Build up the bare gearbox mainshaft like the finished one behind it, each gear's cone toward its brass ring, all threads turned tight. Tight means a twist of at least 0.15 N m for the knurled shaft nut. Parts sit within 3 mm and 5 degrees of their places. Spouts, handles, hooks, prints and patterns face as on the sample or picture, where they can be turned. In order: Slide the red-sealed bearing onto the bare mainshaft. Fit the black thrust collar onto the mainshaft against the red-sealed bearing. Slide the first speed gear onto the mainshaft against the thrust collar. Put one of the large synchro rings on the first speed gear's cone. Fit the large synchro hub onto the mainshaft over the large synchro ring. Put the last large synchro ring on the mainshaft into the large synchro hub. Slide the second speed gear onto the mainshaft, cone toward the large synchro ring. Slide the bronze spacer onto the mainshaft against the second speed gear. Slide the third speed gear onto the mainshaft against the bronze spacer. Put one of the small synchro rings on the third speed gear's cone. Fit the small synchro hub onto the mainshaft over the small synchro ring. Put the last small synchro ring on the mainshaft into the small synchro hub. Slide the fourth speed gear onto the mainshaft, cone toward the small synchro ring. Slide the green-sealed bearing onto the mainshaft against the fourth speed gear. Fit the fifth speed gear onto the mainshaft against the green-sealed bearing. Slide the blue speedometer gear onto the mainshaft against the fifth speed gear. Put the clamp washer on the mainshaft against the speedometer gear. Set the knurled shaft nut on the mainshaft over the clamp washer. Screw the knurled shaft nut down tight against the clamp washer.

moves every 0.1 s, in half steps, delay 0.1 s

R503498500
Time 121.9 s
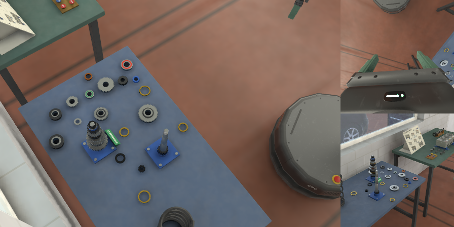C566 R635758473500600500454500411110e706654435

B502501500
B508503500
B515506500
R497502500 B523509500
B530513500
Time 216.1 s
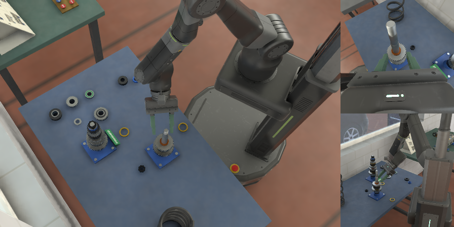C566 R517813374509570430401500487070e535680418

R414506549
R409514542
R406516540
R406514540
R406514540
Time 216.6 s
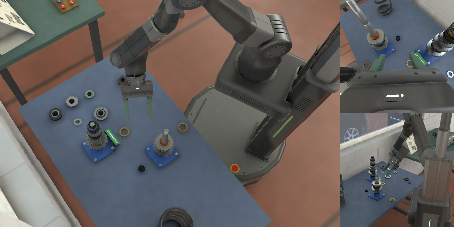C566 R492815387510570430401501487070e525689426

R408514541
R409516540
R410522538
R422544532
R440564526
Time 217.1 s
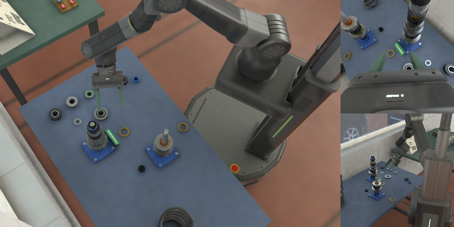C566 R469820397510570430401501487070e516701431

R465572515
R487570507
R499550502
R503530500
R503512500
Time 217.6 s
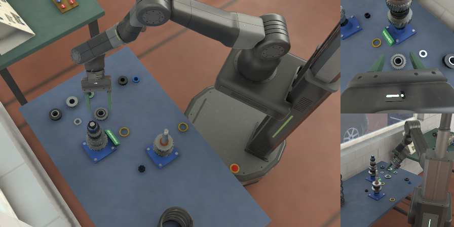C566 R459838401510570430401501487070e507719434

hold
R502498501
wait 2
R502510501
R502522501
R502530501
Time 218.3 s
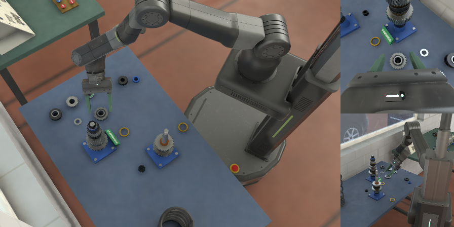C566 R459841401509571430401500487070e506721434

R502532501
R503524500
R503512500
R502504501
R502500501
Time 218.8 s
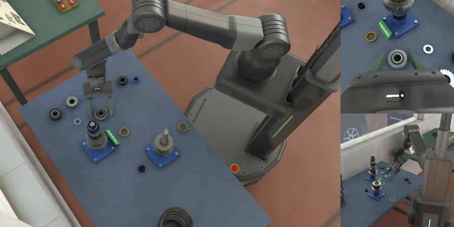C566 R459848400509571430401500487070e504727434

hold
R503498500502500501473
hold
hold
hold
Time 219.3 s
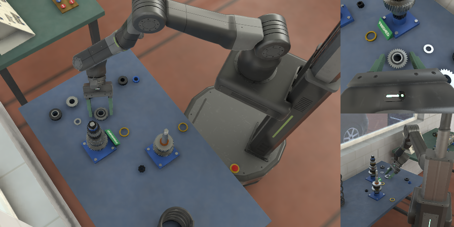C566 R459848400509571430401500487070e504727433

hold
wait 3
R502484501
R503468500
R505440497
R513418493
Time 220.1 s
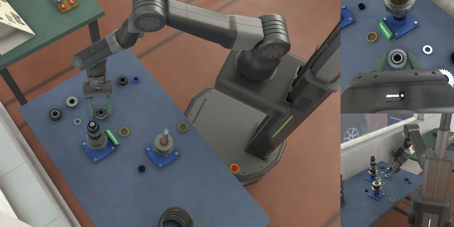C566 R459845400509571430401500487058e505724433

R531410484
R545412472
R556420466
R563426463
R567428462
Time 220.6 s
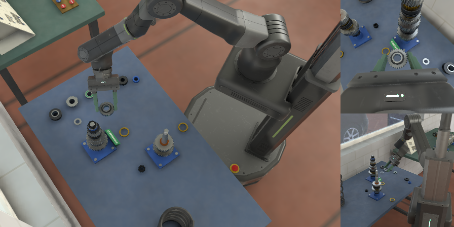C566 R469823395509571430401500487058e515702430

R565428460
R565428460
R567428462
R567428462
R568430460
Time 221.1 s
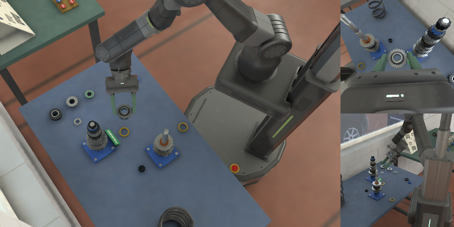C566 R489802382509571430401500487058e536678423

R567432459
R571436457
R578450455
R580468452
R575484455
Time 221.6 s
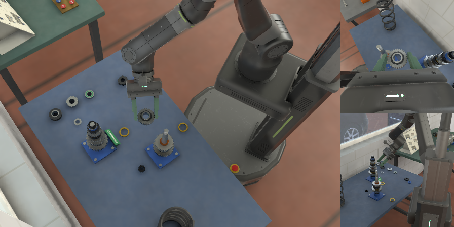C566 R506787371509571430401500487058e552667420

R563496463
R544500477
R527500486
R512500494
hold
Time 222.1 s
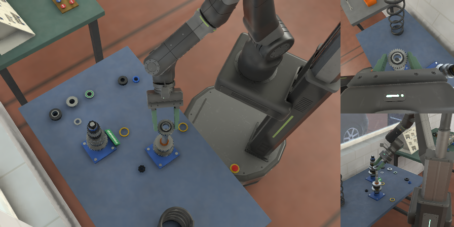C566 R521786362509571430401500487058e561663416

hold
hold
R502496501
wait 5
R500498503
hold
